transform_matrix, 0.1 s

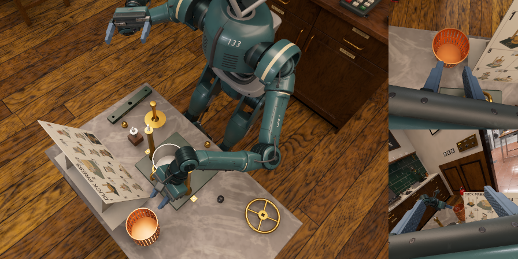R 418 -149 507, 78 62 -7, 60 -78 -20, 110. L 637 232 207, 56 -6 -83, -12 -99 -1, 36. Base. Camera 782 502 1178, -38 -34 -86, -72 70 4
right matrix: 0.179 0.599 0.781 0.418 -0.113 -0.776 0.621 -0.149 0.977 -0.199 -0.071 0.507; gripper: 0.110
left matrix: 0.819 -0.123 0.560 0.637 -0.108 -0.992 -0.059 0.232 0.563 -0.012 -0.827 0.207; gripper: 0.036
base: 0.000 0.000 0.000

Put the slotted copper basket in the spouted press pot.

left matrix: 0.819 -0.044 0.573 0.667 -0.042 -0.999 -0.017 0.261 0.573 -0.010 -0.820 0.182
